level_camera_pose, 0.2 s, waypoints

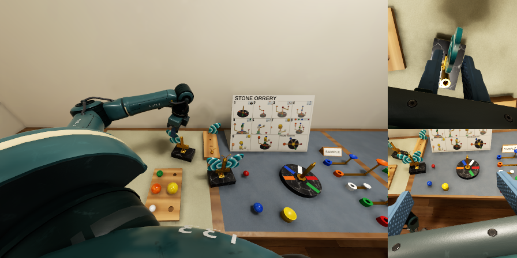R 472 42 -124, -14 51 85, 98 -6 20, 110. L -92 398 467, -26 96 9, 31 0 95, 26. Base. Head 39 39. Camera 544, 0 63 78, 100 0 0
R618510219486551585598494520110 L477600367474596509531500595026 B500500500 E500500

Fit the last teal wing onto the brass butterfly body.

L479590368474596511540500592031
